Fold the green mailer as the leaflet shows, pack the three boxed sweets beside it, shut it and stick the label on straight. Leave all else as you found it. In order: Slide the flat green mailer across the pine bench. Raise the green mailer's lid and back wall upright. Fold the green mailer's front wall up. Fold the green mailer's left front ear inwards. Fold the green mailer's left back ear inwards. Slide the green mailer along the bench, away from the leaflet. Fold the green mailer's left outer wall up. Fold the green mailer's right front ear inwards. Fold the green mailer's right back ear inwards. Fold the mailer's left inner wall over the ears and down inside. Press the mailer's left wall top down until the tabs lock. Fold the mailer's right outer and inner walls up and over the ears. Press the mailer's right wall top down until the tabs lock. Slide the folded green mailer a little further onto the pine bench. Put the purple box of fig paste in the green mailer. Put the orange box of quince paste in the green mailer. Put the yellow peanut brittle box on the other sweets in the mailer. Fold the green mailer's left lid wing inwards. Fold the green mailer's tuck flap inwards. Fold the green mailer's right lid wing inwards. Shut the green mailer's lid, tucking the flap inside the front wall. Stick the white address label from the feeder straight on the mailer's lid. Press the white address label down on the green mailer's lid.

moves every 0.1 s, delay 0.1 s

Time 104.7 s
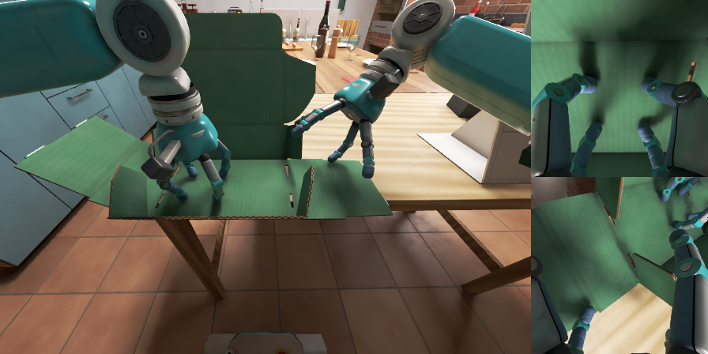C542 R525547321442577473459501591126t500401605i572500624m500592611r447500623e593519275 L471557306501600500429501429064t500539623i540500623m500461623r460500623e403507282 E500543

R487499487501503501500 Lm500501500
R491498483501503500500m500500501
R494498480502503500500m500499501
R496499479502504501500m500499501 Li506500501
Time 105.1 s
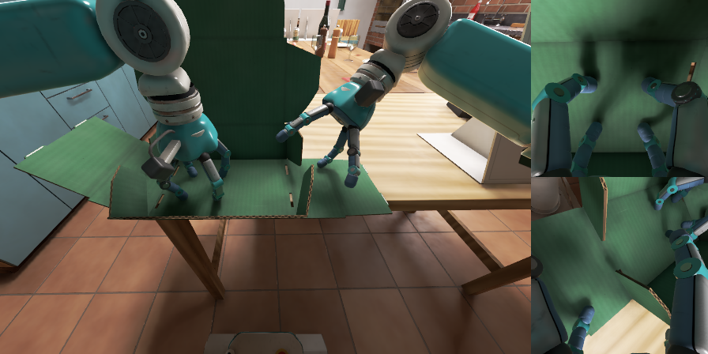C542 R519547316440577476463499593126t500403606i572500624m500592612r447500623e592523272 L471557306501600500430501429064t500539623i540500623m500462623r460500623e403507282 E500543

R496500481502506501500 Lm500500499
R494501486503510500500m500498501 Lm500499500
R491501490504514501500m500499501
R490501493504515501500m500498501 Lr497500501
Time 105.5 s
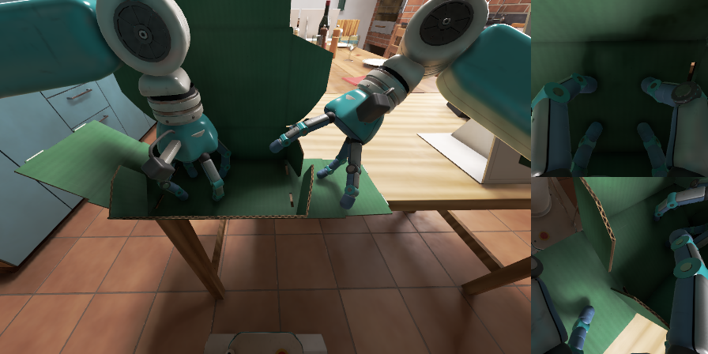C542 R516547308437577489475494597126t500403606i572500624m500593611r447500623e595530262 L471557306500600500430500429064t500539623i540500623m500461623r460500623e403507282 E500543

R490500495504515501500m500497502
R490500496504515501500 Lm500499500
R492500497504513501500m500496503 Li506500502
Lm500498500
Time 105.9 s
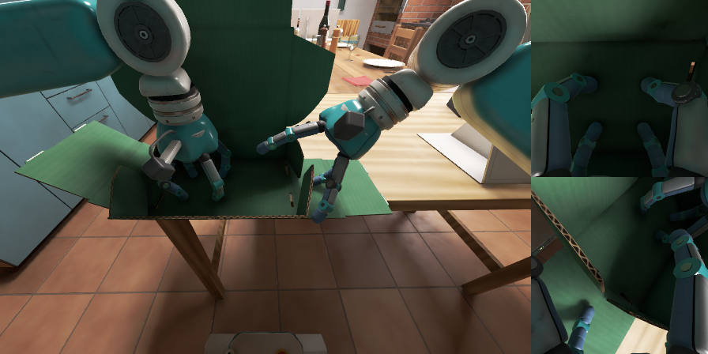C542 R512548306435576506496489599126t500403606i572500624m500593610r447500623e595533256 L471557306500600500430500429064t500539623i540500623m500461623r460500623e403507282 E500543

R498499501m500497502
R498499504m500498502 Li506500502m500499500
R498501505t500498499m500498502
R499504503
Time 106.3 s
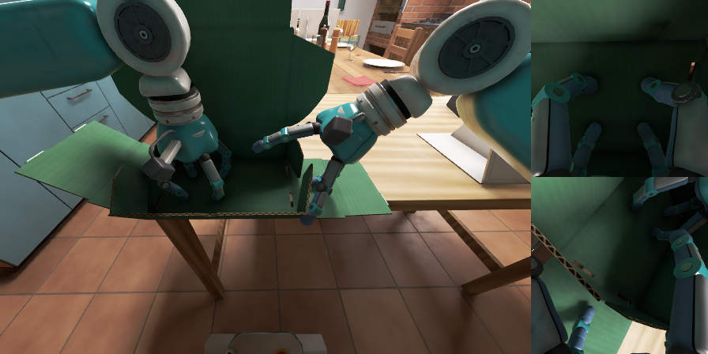C542 R511548307436576511502486599126t500402606i572500624m500592611r447500623e594534255 L471557306500600500430500429066t500539623i540500623m500460623r460500623e403507282 E500543

R499505501m500498502
R499507500t500501500
R499508500
R499509500t500501500m500500499
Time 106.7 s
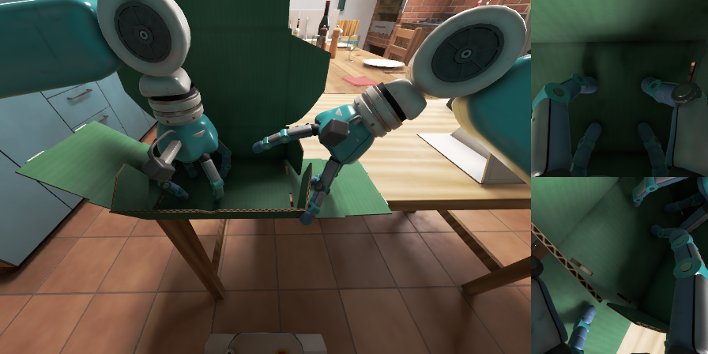C542 R511549308436576512502486599126t500401605i572500624m500593611r450500622e594535255 L471557306500600500430500429066t500539623i539500623m500460623r460500623e403507282 E500543

R498509499m500502498r496500500
R498508499 Li507500502r498500501
Rm500501499r493500500
Rm500498501r493500500
